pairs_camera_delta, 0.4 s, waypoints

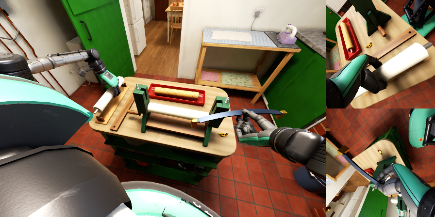R 262 18 393, -9 -69 72, 2 72 70, 1, tips 15 41 124, 24 56 126, 6 57 126, -10 43 56, -22 42 51. L -312 -91 723, -32 57 75, -93 -36 -12, 39, tips 15 -20 124, 24 -73 125, 6 -73 125, -10 -41 58, -21 -39 53. Base. Head 32 47. Camera 560, -2 -66 -75

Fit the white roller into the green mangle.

R: position x=+0 y=+0 z=-1 rotation rx=+0.1 ry=+0.0 rz=+0.0 grip=-1 thumb thumb_x=+0 thumb_y=+6 thumb_z=-2 index index_x=-1 index_y=-5 index_z=-2 middle middle_x=+0 middle_y=-4 middle_z=-2 ring ring_x=+0 ring_y=-1 ring_z=+0 little little_x=+0 little_y=+0 little_z=+0 | L: position x=+0 y=-11 z=-13 rotation rx=-0.1 ry=+0.0 rz=+0.0 grip=-15 thumb thumb_x=+3 thumb_y=-30 thumb_z=-9 index index_x=-2 index_y=+17 index_z=-4 middle middle_x=-1 middle_y=+17 middle_z=-6 ring ring_x=-1 ring_y=-1 ring_z=-2 little little_x=+0 little_y=-1 little_z=-1
